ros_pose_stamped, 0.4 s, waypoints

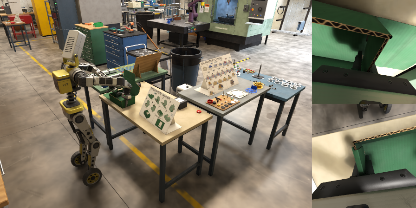R 453 -169 25, -19 -1 -98, -7 100 0, 9. L 484 67 26, 34 1 -94, -4 100 0, 14. Base. Camera -506 -1920 1120, 54 69 -48, 79 -61 0
right_pose: {position: {x: 0.4529, y: -0.1694, z: 0.0246}, orientation: {x: 0.035, y: -0.995, z: 0.004, w: 0.094}}
right_gripper: {position: 0.0088}
left_pose: {position: {x: 0.4835, y: 0.0667, z: 0.0258}, orientation: {x: -0.020, y: 0.985, z: 0.003, w: 0.170}}
left_gripper: {position: 0.0137}
base: {forward: 0.0000, left: 0.0000, turn_left: 0.000}

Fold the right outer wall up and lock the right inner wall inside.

right_pose: {position: {x: 0.4512, y: -0.1680, z: 0.0225}, orientation: {x: 0.035, y: -0.994, z: 0.005, w: 0.102}}
right_gripper: {position: 0.0000}
left_pose: {position: {x: 0.4731, y: 0.0672, z: 0.0508}, orientation: {x: -0.019, y: 0.985, z: 0.002, w: 0.174}}
